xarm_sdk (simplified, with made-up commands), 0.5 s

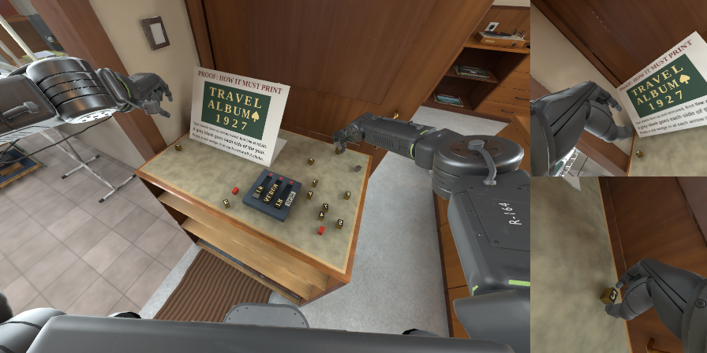R 725 -284 42, 7 -25 -97, 96 29 0, 19, tips 12 17 104, 12 61 105, 6 36 63, -9 34 55, -18 33 50. L 541 267 315, 47 -1 -88, -88 0 -47, 20, tips 12 -17 105, 12 -61 106, 5 -37 62, -8 -34 55, -18 -33 50. Base. Camera 132 4 538, 64 3 -76, 5 -100 0
right.set_servo_cartesian([725.2, -284.1, 41.6, 179.9, 14.9, 106.7])
right.set_gripper_position(199)
right.move_thumb(12.3, 17.3, 104.0)
right.move_index(12.2, 61.4, 105.3)
right.move_middle(5.6, 36.1, 62.6)
right.move_ring(-8.6, 34.2, 55.3)
right.move_little(-18.1, 32.5, 49.7)
left.set_servo_cartesian([541.3, 267.2, 314.7, -151.7, -0.6, -90.3])
left.set_gripper_position(206)
left.move_thumb(12.3, -17.0, 105.0)
left.move_index(12.5, -61.4, 105.5)
left.move_middle(5.4, -36.7, 62.1)
left.move_ring(-8.2, -33.8, 55.3)
left.move_little(-17.9, -32.9, 50.0)
base.move(0.0, 0.0, 0.0)

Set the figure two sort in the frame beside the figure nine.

right.set_servo_cartesian([725.0, -284.0, 35.7, 179.8, 15.0, 106.7])
right.set_gripper_position(154)
right.move_thumb(12.8, 19.8, 104.0)
right.move_index(12.7, 58.4, 105.3)
right.move_middle(5.6, 36.2, 62.7)
right.move_little(-17.9, 32.5, 49.8)
left.set_servo_cartesian([541.1, 267.1, 314.8, -151.6, -0.6, -90.3])
left.set_gripper_position(202)
left.move_thumb(12.4, -17.1, 105.0)
left.move_index(12.4, -61.3, 105.5)
left.move_middle(5.4, -36.8, 62.3)
left.move_ring(-8.3, -33.9, 54.7)
left.move_little(-17.8, -33.1, 50.1)
base.move(0.0, -0.1, 0.0)
